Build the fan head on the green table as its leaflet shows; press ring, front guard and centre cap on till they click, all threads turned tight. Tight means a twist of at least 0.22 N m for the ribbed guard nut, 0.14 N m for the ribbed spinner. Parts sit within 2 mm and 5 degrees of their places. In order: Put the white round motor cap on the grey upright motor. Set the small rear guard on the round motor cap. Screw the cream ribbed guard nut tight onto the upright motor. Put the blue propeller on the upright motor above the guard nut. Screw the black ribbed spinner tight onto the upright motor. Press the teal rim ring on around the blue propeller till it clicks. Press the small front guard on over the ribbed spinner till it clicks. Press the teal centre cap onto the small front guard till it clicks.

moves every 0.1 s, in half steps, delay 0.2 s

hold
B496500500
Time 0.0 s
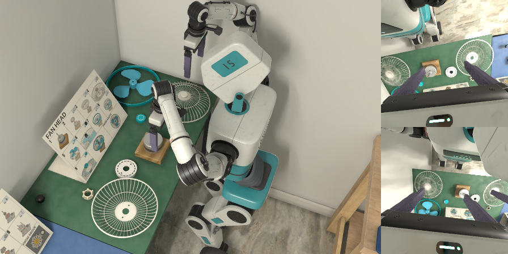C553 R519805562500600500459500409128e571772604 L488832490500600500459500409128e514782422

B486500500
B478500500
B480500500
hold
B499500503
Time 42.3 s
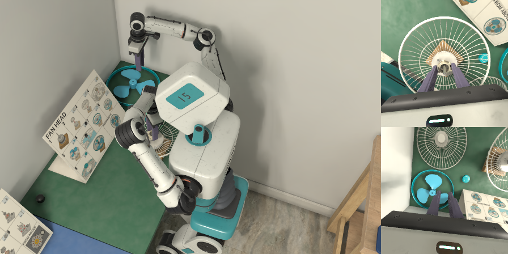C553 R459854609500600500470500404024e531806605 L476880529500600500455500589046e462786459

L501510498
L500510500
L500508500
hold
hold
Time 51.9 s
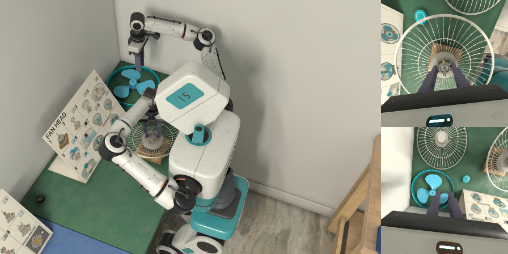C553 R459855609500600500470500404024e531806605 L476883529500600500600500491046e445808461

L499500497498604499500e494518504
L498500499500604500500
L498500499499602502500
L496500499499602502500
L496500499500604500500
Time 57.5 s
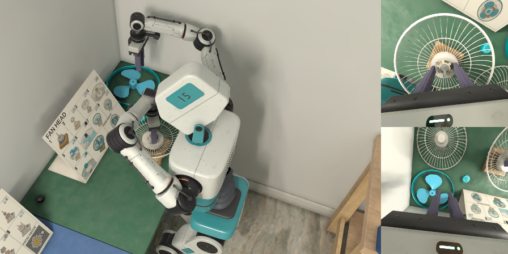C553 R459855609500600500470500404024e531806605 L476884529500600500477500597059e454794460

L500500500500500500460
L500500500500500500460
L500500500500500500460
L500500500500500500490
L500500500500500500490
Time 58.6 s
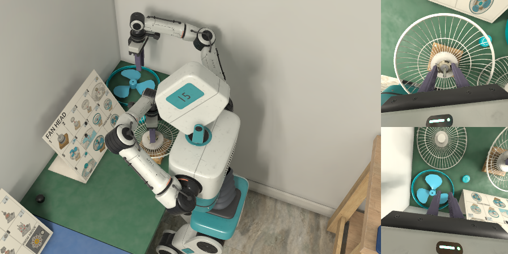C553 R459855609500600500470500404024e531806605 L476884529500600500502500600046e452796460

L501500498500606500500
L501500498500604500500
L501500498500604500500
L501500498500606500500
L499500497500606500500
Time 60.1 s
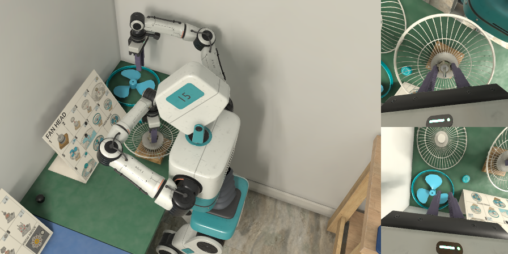C553 R459855609500600500470500404024e531806605 L476884529500600500512500401046e441819462

L498500499500606500500
L497500501500606500500
L497500501500606500500
L497500501500604500500
L497500501500604500500
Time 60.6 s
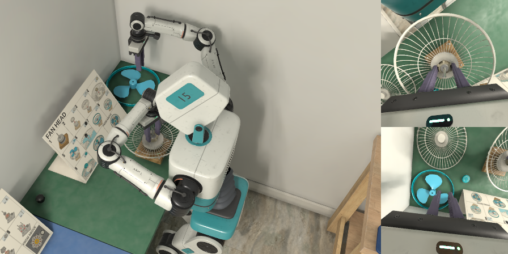C553 R459855609500600500470500404024e531806605 L476884529500600500422500437046e440824463

L497500501500596500500
L497500501500570500500
L499500502500542500500
L499500502500518500500
hold
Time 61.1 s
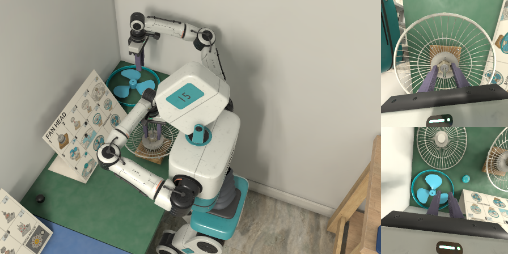C553 R459855609500600500470500404024e531806605 L476885529500600500402500521046e439828464

hold
L499500502500500500513
hold
hold
hold
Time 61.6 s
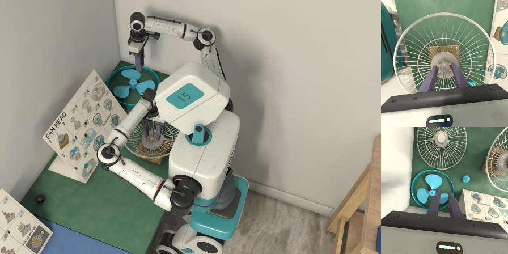C553 R459855609500600500470500404024e531806605 L476885529500600500404500530046e439829464

hold
hold
L500500500500484500500
L500500500500444500500e501484496
L500500500500412500500
L501500498500402500500
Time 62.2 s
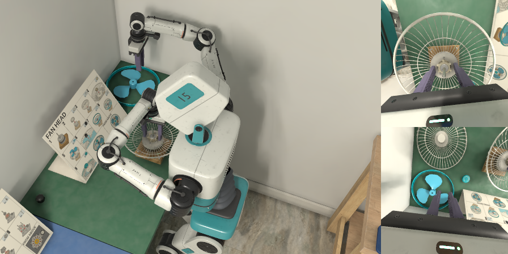C553 R459855609500600500470500404024e531806605 L476885529500600500404500528059e439828464

L500500500500402500500
L500500500500402500500
L500500500500402500500
L500500500500402500500
L500498500500400500500
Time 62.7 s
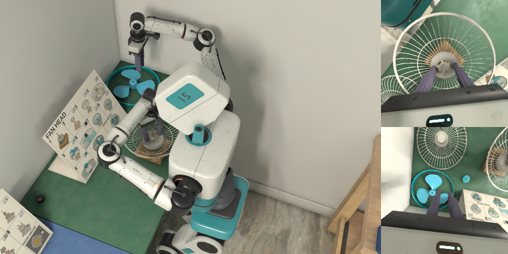C553 R459855609500600500470500404024e531806605 L476885529500600500420500439059e440824463

L500498500500400500500
L500500500500402500500
L500500500500402500500
L500500500500402500500
L500500500502402501500
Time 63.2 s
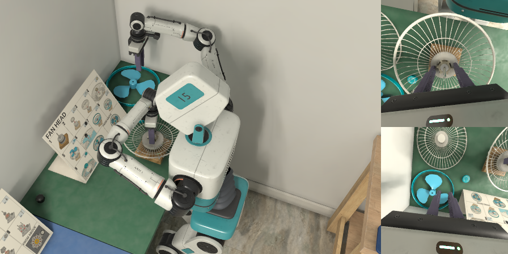C553 R459855609500600500470500404024e531806605 L476884529500600500503500400059e441819463

L500500500502400501500e506474494
L500500500501400498500
L500500500500402500500
L500500500500402500500
L502500501500402500500
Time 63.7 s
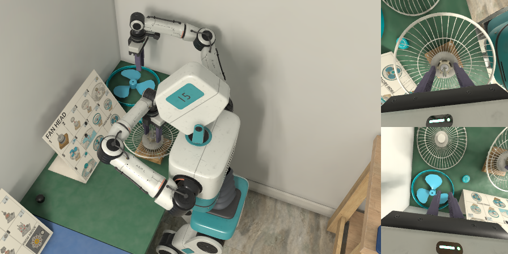C553 R459855609500600500470500404024e531806605 L476884529500600500578500437059e442814461

L500500500500402500500
L500500500500402500500
L498500499500400500500e516466495
L500500500500416500500
L502500501500456500500
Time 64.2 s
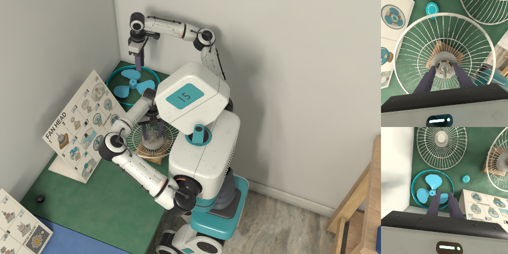C553 R459855609500600500470500404024e531806605 L476885529500600500594500535059e445807461

hold
hold
L500498500500502500460
L500498500500500500460
L500500500500500500460
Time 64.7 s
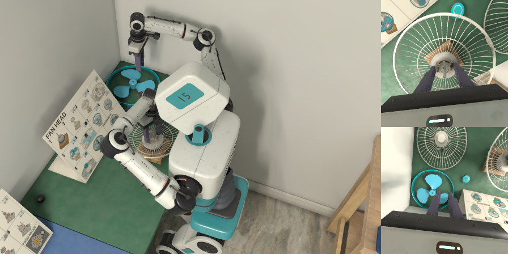C553 R459855609500600500470500404024e531806605 L476885529500600500573500568059e447803461

hold
hold
L498500499500500500490
L498500499500510500490
L498500499500532500490
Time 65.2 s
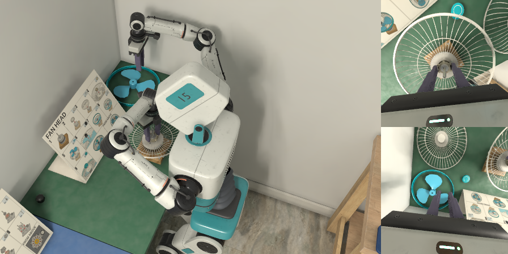C553 R459855609500600500470500404024e531806605 L476884529500600500573500568046e447803461

L500500500500558500500
L500500500500584500500
L498500499500600500500
L499500497500606500500
L498500499500606500500
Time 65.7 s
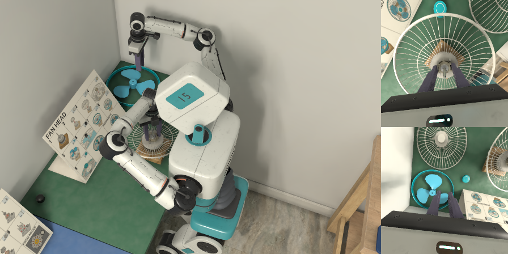C553 R459855609500600500470500404024e531806605 L476885529500600500595500532046e445807461

L498500499500606500500
L498500499500606500500
L498500499500606500500
L498500499500606500500
L498500499500606500500
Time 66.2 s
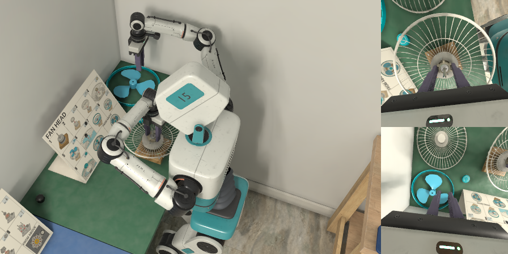C553 R459855609500600500470500404024e531806605 L476885529500600500577500436046e442815462

L498500499500606500500e496514501
L498500499500606500500
L498500499500596500500
L498500499498572499500
L498500499498550499500
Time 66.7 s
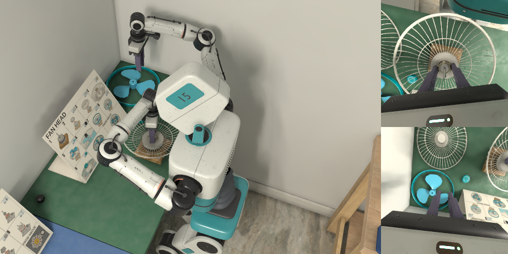C553 R459855609500600500470500404024e531806605 L476885529500600500486500401046e441820462

L498500499500536500500
L498500499500528500500
L498500499498524499500
L498500499498522499500
L498500499500522500500
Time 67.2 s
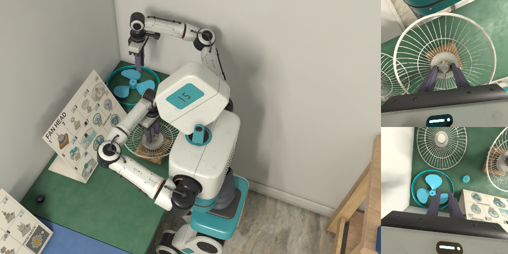C553 R459855609500600500470500404024e531806605 L476885529500600500441500419046e440823463

L498500499499518502500
hold
hold
L498500499500504500513
hold
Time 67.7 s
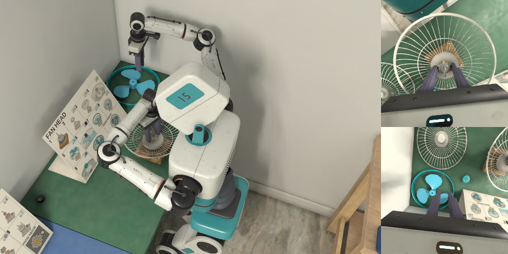C553 R459855609500600500470500404024e531806605 L476885529500600500431500428046e440824463

hold
hold
hold
hold
hold
R494518511500496500532 L500474500
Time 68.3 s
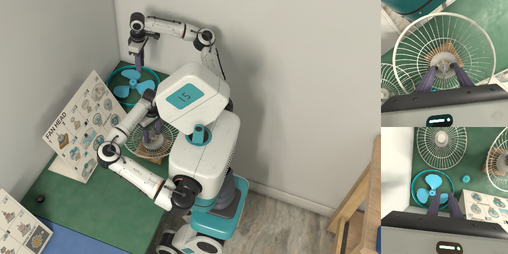C553 R459855609500600500470500404024e531806605 L476885529500600500430500429059e440824463

R485538525500490500500 L500448500
R479558537500484500500 L500426500
R474570544500482500500 L498414493e513452494
R474574546500480500500 L485428463e503438461
R473574548500480500500 L473450431e485454432
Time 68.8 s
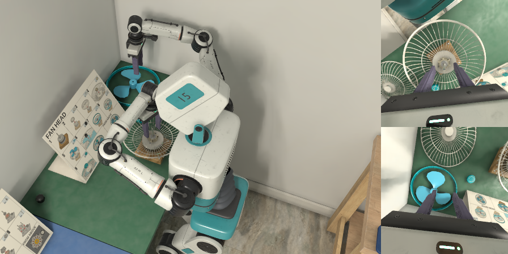C553 R455864615500600500479500402056e529809606 L476872528500600500429501429059e441819463

R471574547502480501500 L468468415e473482419
R472576545502480501500 L465480410e476484411
R478574539501484503500 L464486409e483480403
R484570528501490503500 L466486408e486492404
R490556516502494501500 L467488406e488506407
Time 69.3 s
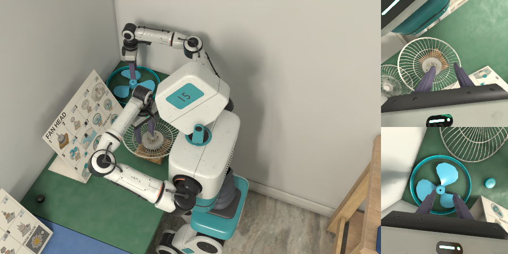C553 R448885628501600499498499400056e520818606 L468861508500600501429501429059e437809444

R496542507 L464488407e494508407
R499522502 L464488407e508496401
L466488408e515498400
L465488410497500501500e515510406
L466490414e524504411
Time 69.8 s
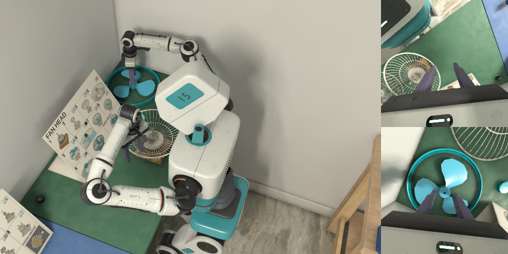C553 R446897631501600500502500400056e517824607 L458857483500600501429501429059e436808416

L475492432e527500429
L482492454
L491496478
L498500495
hold
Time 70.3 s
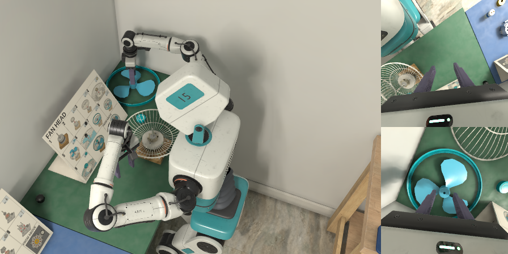C553 R446897631500600500502500400056e517824607 L452855465500600501429500429059e441810394

hold
R498514499
R498530499
R500534500
R502528501
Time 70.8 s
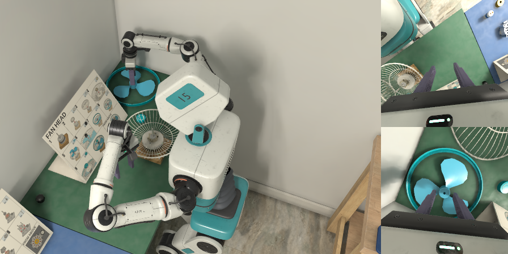C553 R446899631501600500502500400056e517825607 L451855465500600500429500429059e441810394

R500514500
hold
R500502500
R500502500499500502460
R500500500499500502460
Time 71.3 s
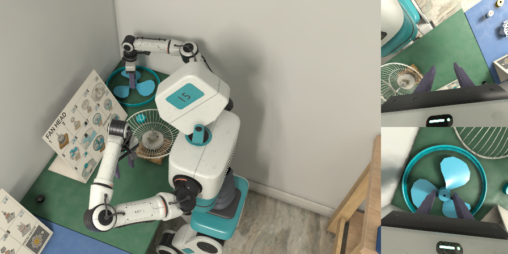C553 R446904631500600500502500400056e517827607 L451855465500600500429500429059e441810394

R500498500500500500460
hold
R500500500500500500460
R500500500500500500490
R500500500500500500490
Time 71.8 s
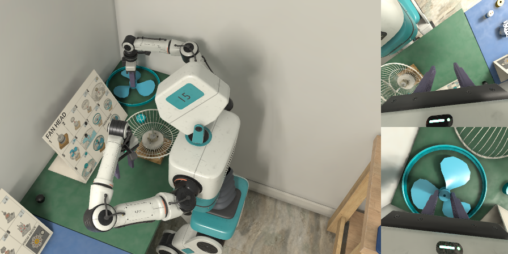C553 R446904631500600500502500400039e517827607 L451855465500600500429500429059e441810394

R500500500500500500490
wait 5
R500474500
R500444500e502472494
R500418500e499462491
R501402498501502498500e494462487
R501398490501504498500e496460486
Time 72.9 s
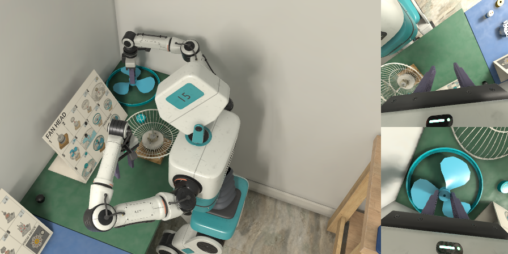C553 R446896631500600500502500400039e517825607 L451855465500600500429500429059e441810394

R505402479500506500500e504460489
R514420454500506500500e523462495
R522440429500508500500e533466503
R528462412498510499500e542476506
R529478404498510499500e538484507
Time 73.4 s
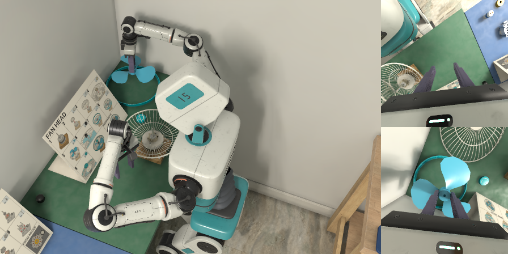C553 R447872625500600500498500400039e519814604 L451855465500600500429500429059e441810394

R530488400498508499500e532486505
R529490398498508499500
R531490398496510499500
R529490398496510499500
R528490400498508499500e505480491
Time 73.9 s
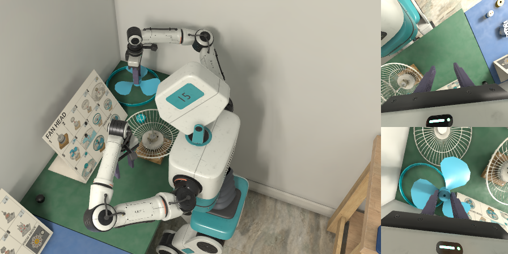C553 R456865596499600501488501401039e530808606 L451855465500600500429500429059e441810394

R529490398498508499500e502476488
R529490398498508499500e496476486
R528490400498508499500e491474482
R528490400496510499500e486470478
R529490398496510499500e484468473
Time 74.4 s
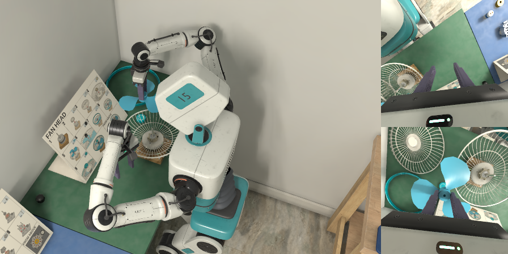C553 R463862572499600501481501402039e531803603 L451855465500600500429500429059e441810394

R529490398498508499500e481466470
R529490398498508499500e478464465
R528490400498510499500e478460459
R526494405498508499500e477464456
R519506432498506499500
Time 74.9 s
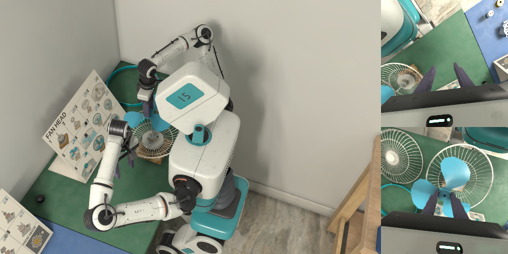C553 R472859541500600501471501404039e527793595 L451855465500600500429500429059e441810394

R511520462
R503516484
hold
R499500497
hold
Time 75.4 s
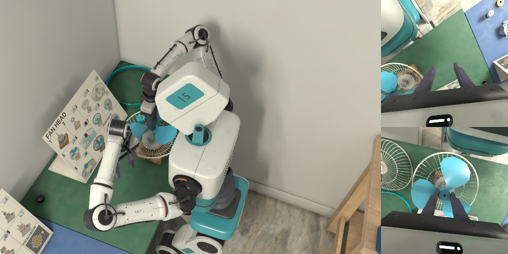C553 R476862529500600501468501405039e522788588 L451855465500600500429500429059e441810394

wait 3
R500502500
R500506500499500502500
R500510500
R500510500
R500510500
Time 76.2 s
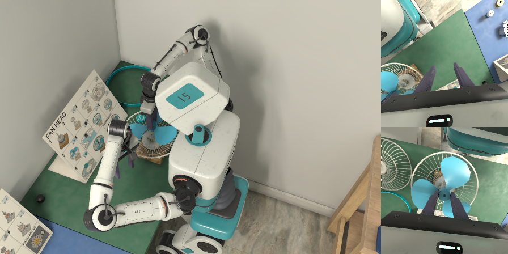C553 R476862529500600500468500405039e522788588 L451855465500600500429500429059e441810394

R500510500
R500510500
R500510500
R500510500
R500510500
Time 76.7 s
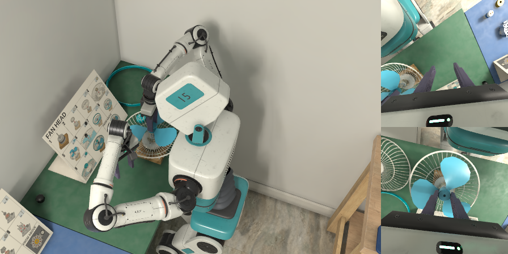C553 R476865529499600500468500405039e521789588 L451855465500600500429500429059e441810394

R500510500
R500510500
R500510500
R500510500
R500510500
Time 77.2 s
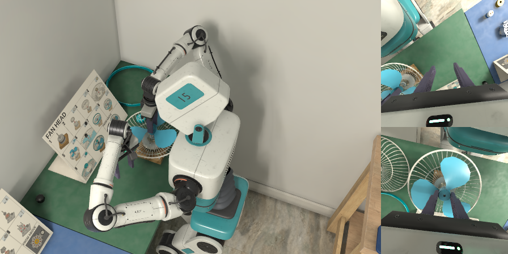C553 R476868529499600500468500405039e520790589 L451855465500600500429500429059e441810394

R500510500
R500510500
R500510500
R500510500
R500510500e499498497
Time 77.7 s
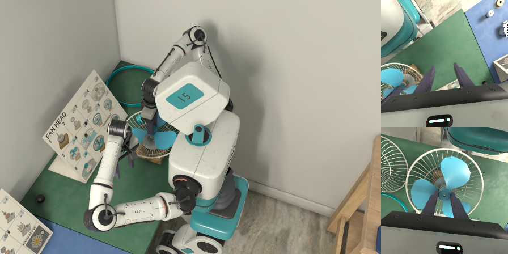C553 R476871529499600500468500405039e519791589 L451855465500600500429500429059e441810394

R500510500e499498497
R500510500e498500499
R500510500
R500510500
R500512500
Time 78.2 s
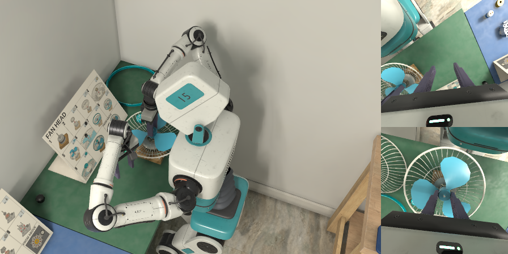C553 R476874529499600500468500405039e519791589 L451855465500600500429500429059e441810394

R500508500
hold
R500500500
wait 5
R500500500500500500513
hold
hold
hold
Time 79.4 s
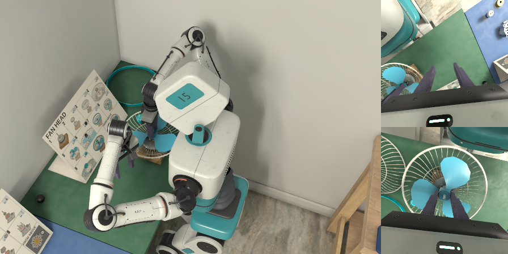C553 R476876529499600500468500405039e518791589 L451855465500600500429500429059e441810394

hold
hold
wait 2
R500484500
R500466500
R500452500
